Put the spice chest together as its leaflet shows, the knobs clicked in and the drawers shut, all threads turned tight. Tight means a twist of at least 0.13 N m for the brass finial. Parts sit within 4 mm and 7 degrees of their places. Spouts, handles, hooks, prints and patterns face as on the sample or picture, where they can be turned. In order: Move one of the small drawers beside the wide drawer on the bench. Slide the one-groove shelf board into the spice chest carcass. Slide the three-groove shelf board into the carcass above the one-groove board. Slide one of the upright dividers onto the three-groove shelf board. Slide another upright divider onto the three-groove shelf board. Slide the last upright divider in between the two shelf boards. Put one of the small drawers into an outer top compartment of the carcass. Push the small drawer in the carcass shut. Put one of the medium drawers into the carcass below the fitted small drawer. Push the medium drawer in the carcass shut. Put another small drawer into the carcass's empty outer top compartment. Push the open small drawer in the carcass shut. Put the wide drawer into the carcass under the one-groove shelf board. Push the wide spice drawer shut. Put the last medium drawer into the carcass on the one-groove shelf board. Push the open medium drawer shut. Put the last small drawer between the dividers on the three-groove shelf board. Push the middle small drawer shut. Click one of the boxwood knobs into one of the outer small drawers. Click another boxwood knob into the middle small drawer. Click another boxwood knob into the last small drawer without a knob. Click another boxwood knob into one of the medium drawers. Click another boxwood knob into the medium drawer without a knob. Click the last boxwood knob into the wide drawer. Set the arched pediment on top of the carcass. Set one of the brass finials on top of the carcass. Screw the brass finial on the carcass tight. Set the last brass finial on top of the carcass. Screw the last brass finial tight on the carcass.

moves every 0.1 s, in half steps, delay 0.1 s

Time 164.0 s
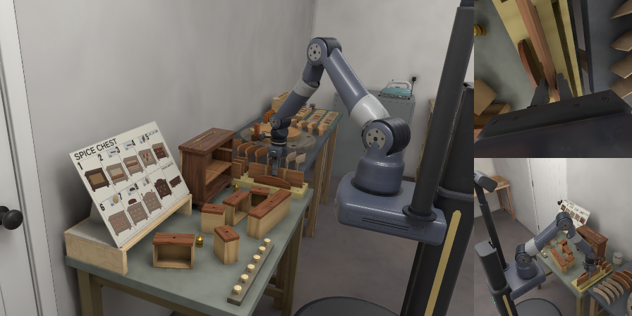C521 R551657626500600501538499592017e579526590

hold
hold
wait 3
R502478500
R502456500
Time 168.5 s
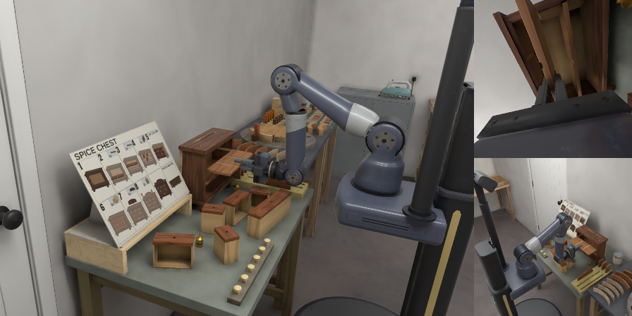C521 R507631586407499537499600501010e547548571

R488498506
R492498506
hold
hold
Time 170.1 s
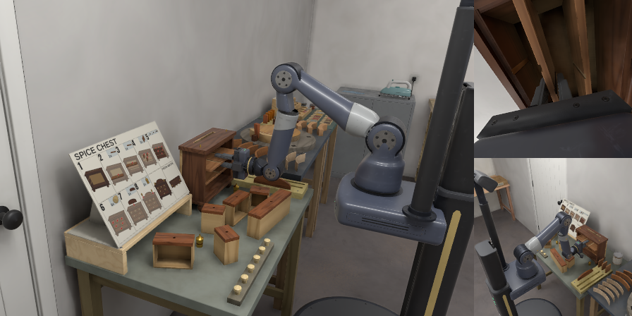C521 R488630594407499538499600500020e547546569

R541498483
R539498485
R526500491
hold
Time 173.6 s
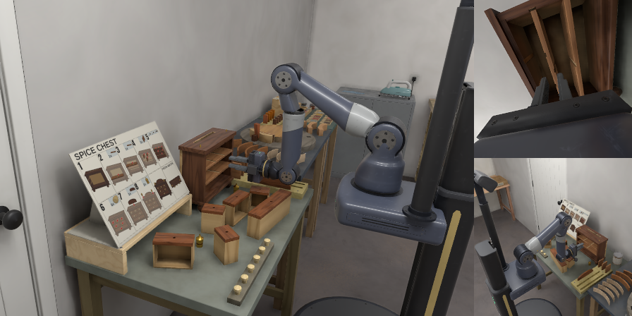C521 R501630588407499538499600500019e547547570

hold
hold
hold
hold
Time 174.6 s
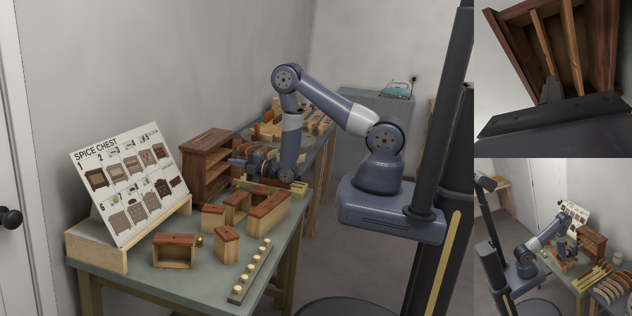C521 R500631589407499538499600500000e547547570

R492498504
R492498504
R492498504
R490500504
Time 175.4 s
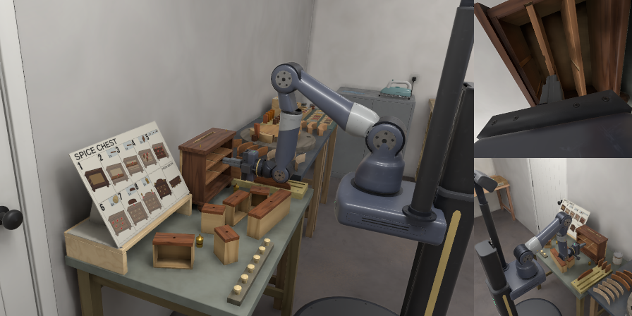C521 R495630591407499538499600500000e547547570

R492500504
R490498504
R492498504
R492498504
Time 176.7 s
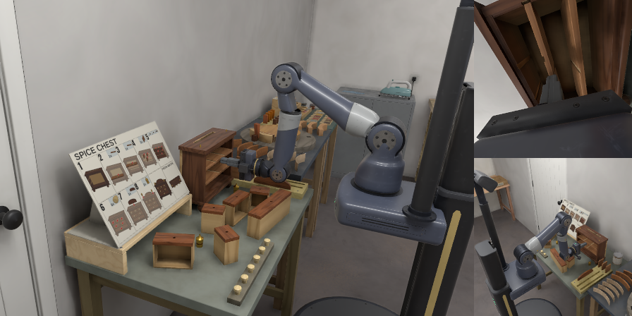C521 R493631592407499538499600500000e548546570

R541492527516504445506
R539490533518502439507
R537488535518498439500
R537486537518492439504
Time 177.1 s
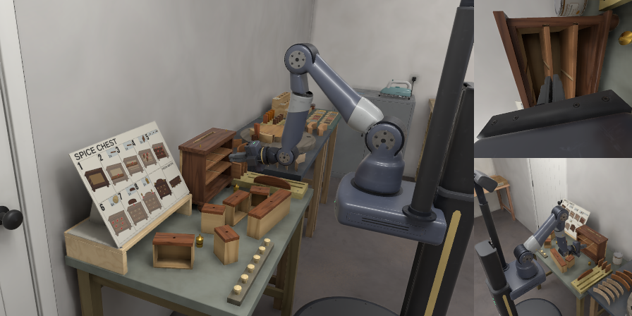C521 R502629595412525541531595510003e559528569

R539488535516488439500
R541486537514486439503
R543486536504490446500
R543486538494496450503
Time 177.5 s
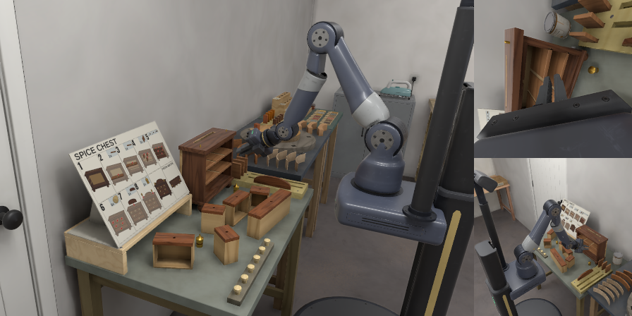C521 R511626605431559542571565527008e575512565

R547482540482504455500
R550482544477510459505
R542492565478500455500
R527508581484484453500
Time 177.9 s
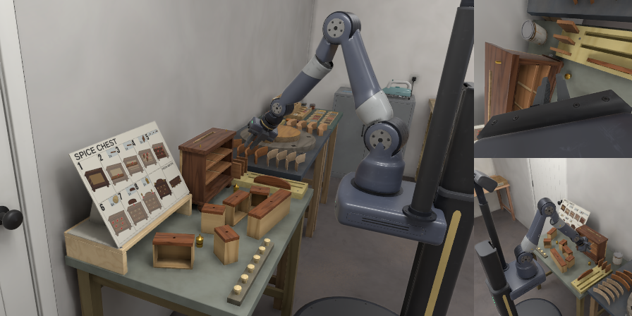C521 R519623612452580536588542523015e585505563

R505520580490464454500
R492524568495448460504
R484526561495440464500
R480526561493436468500
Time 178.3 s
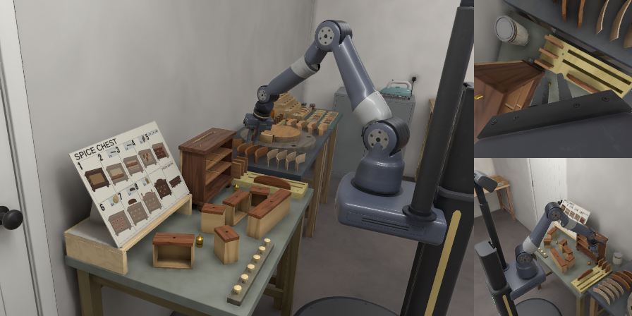C521 R522626631479596521590511542020e580513575

R476526563489436472500
R474528565487434476504
R476532559487438482500
R480534551490448488500
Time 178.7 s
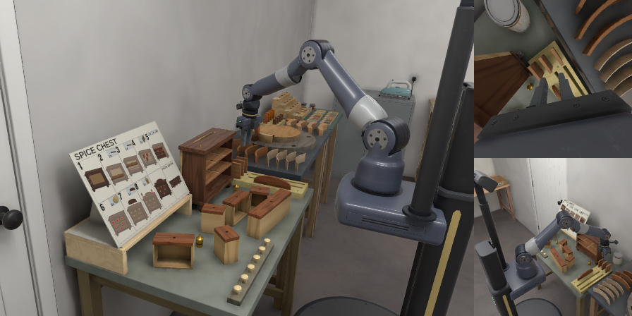C521 R517632644494600507561498579024e571531588

R487536532494466494500
R494530510
R500518500
R500508500
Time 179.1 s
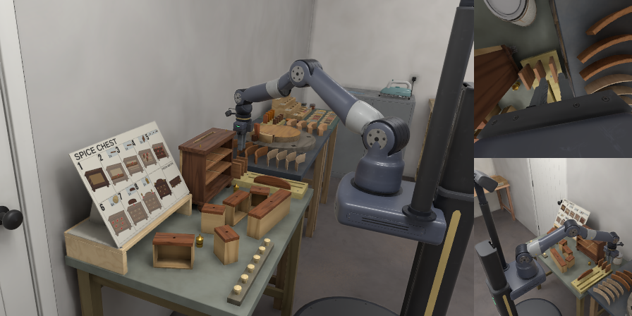C521 R514639652500600500538500592024e566546595

R500504500
R500502500
hold
hold
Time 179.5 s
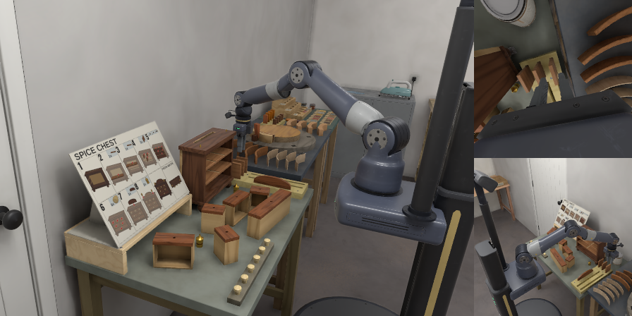C521 R514642652499600501538500592024e566546595

R502498498
hold
R502502498
R502520500500498500500
R502540500500498500497
R500546500
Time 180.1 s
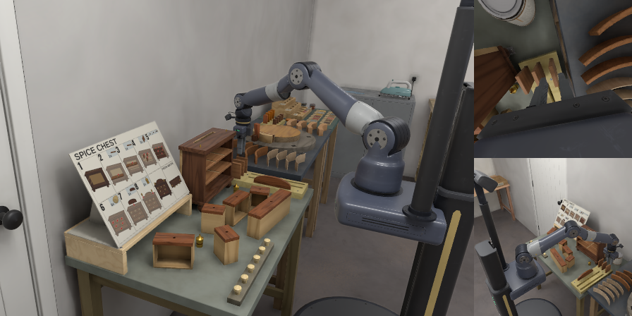C521 R514644652499600501538500593024e566547596

R502546498
R502536498
R502526498
R500512500
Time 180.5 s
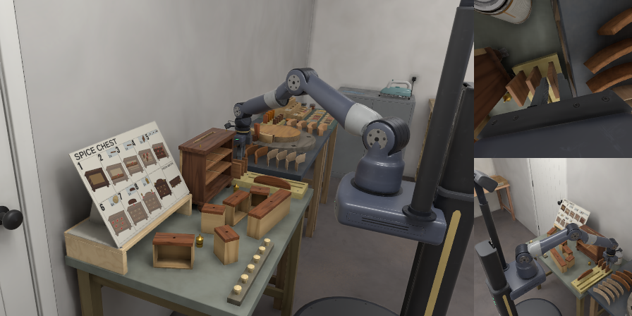C521 R514654652500600500538500593021e564553597

hold
hold
R502498498500500500479
hold
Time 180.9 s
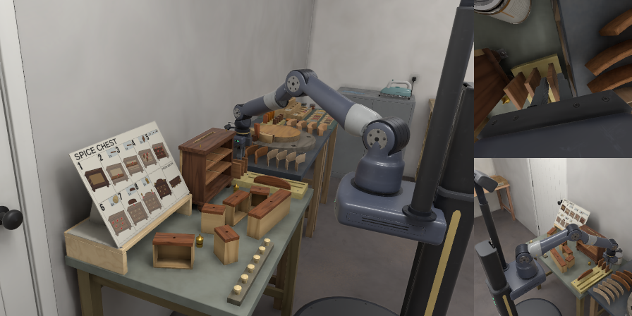C521 R514656652499600501538500593020e564554598

hold
hold
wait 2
R502476500
R502452500
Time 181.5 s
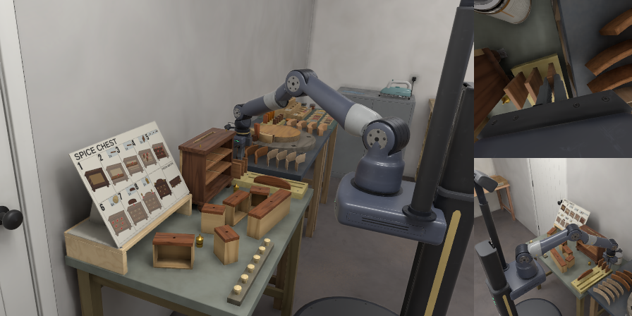C521 R514656652500600501538500593008e564554598

R504436496506500502500
R508434490512502508500
R513434480523502515500
R521440471531502523500
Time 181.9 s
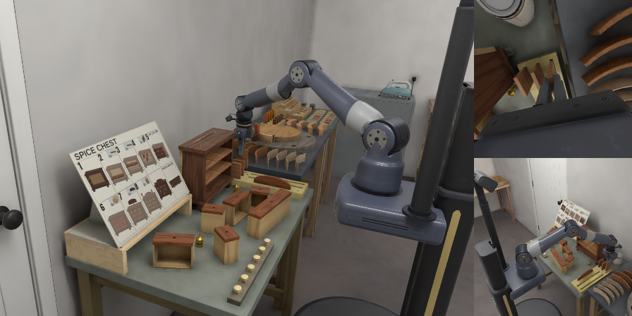C521 R514644651497600505538496592008e567543594

R523442465537500529500
R525442461537498535500
R526446457535496537500
R526452453533496537500
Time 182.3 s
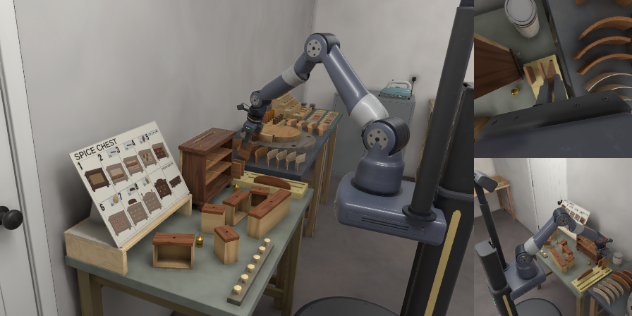C521 R519631644476592530541481589008e577520581

R526458445531494539500
R526468437527492537500
R525488423525490535500
R521506411521486531500
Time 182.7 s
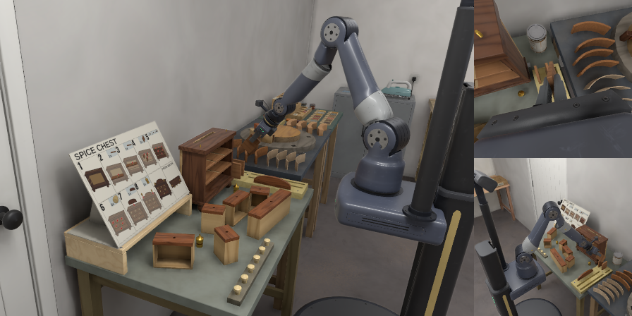C521 R524622634453575547543473586008e586508571

R511512412517486533500
R497510418513486538500
R485504428508486544500
R480498431504486550500
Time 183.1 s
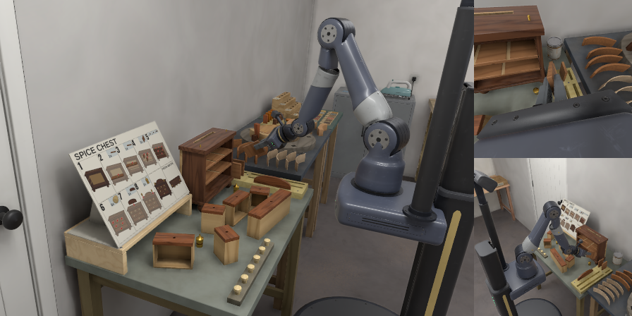C521 R527623614430550551542472586008e581511572

R476494433500488554500
R472492439498488554500
R468492449496486554500
R465492461496488548500
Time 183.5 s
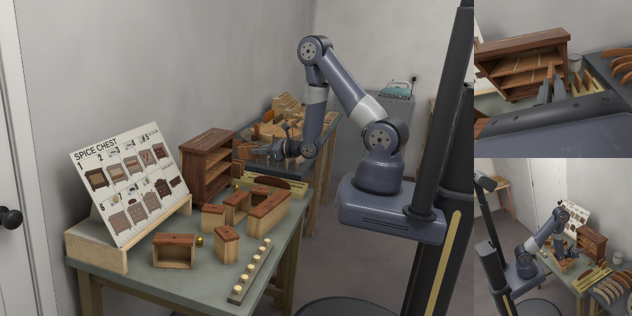C521 R523623600414524544542486590008e567527579

R465494483497492530500
R470496501
R482498507
R492498504
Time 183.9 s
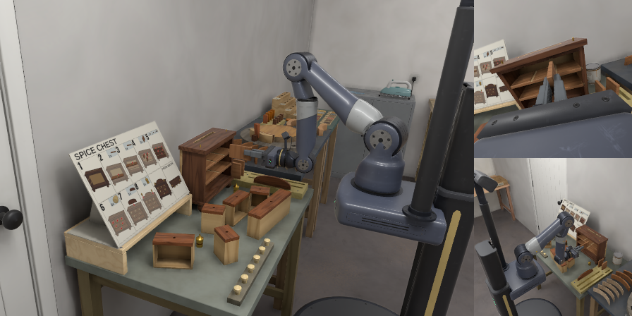C521 R515622594407500537537500593008e558538580

R496498502
R498498502
R500498502500500502500
hold
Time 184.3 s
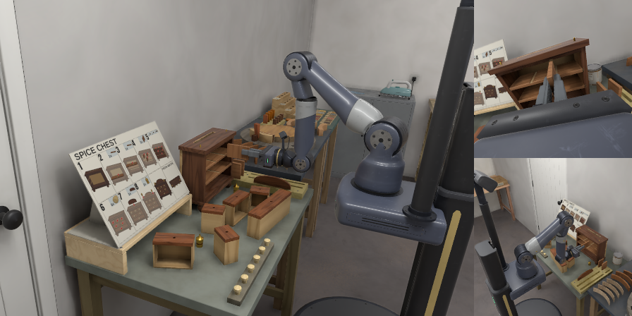C521 R514621595407500537537500593008e558538580

hold
R494498502
R486498506502502500500
R486498506
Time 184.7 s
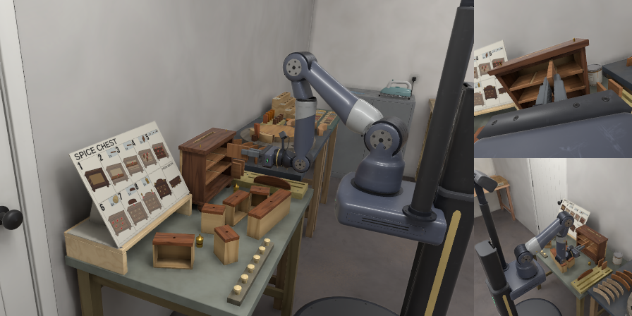C521 R513621595407499537537500593008e558538580

R490498504
R490498504
R492498504
R494498502
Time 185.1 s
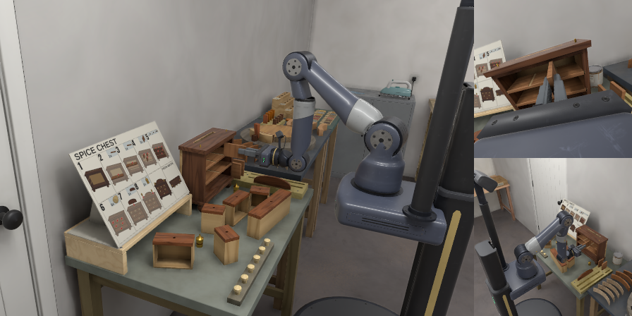C521 R510621596407499538538500593008e557537579

hold
R498498502
hold
R496498504
R476498511
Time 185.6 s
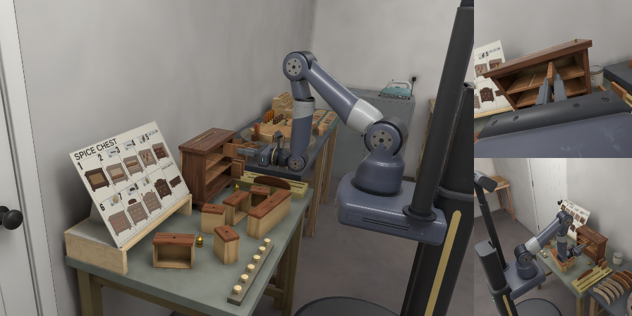C521 R509621596407500538538500593008e557537578

R453498522
R437498528
R431498530
R435498528
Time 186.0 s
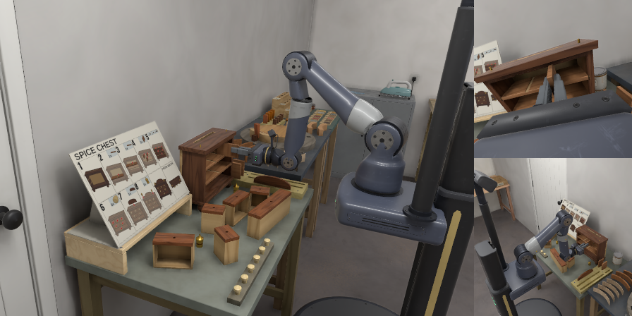C521 R502621600407499538538500593008e557537577

R445498524
R459498519
R470498513
R484498509
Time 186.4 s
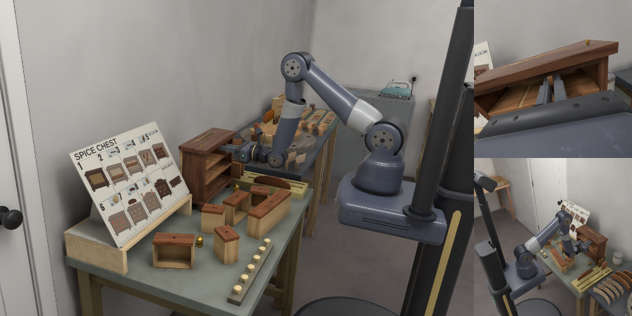C521 R491621604407499538538500593008e555538575

hold
hold
R496498502500500500513
R500498502
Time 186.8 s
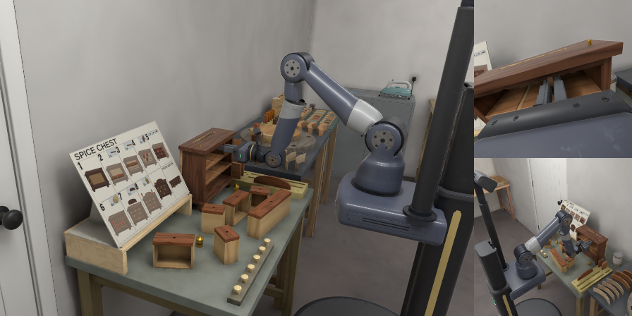C521 R490621604407499538538500593009e555538575

R504500500
R510498498
R528498489
R549496484500502498500
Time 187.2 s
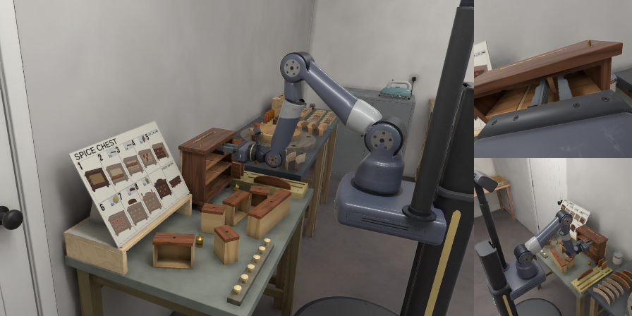C521 R490621605407499538538500593021e555538575

R570478502499508480500
R585458525501516460500
R586450545498522452500
R576452559492524452500
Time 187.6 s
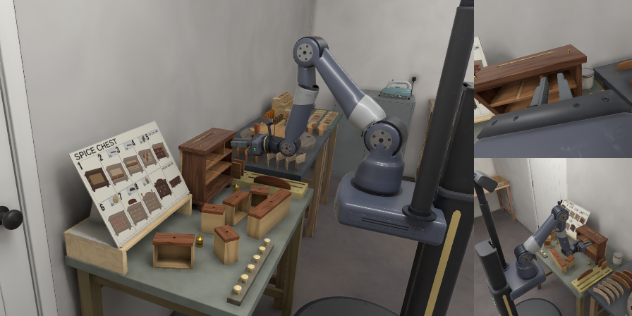C521 R504617606411513544543493590021e565525574

R563458570484526457500
R551468574481524461500
R535480575475522463500
R521496571471518465503
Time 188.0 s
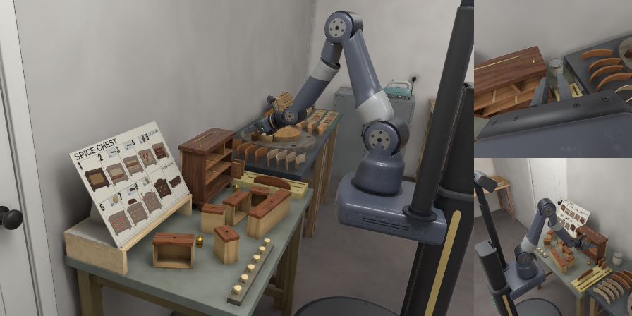C521 R518607623432548556556485581021e586505565

R506514560467512465500
R500530550465508463500
R493544540465504459500
R489550532465500459500
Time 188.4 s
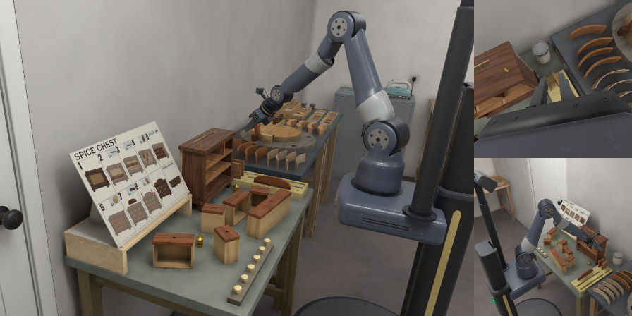C521 R519612635454576545559489580024e589505567

R483556525465492459500
R481560519467486459500
R477564517466482457500
R474564513469480461500
